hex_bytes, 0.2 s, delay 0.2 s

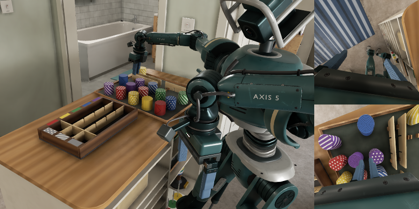R -90 537 1416, -12 99 8, 56 0 83, 15. L 104 407 455, 0 100 0, -31 0 95, 110. Base. Camera 659, 3 46 89, 100 -6 0

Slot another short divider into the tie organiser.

85BA108957FB813818DBF800800800800800800000800800800
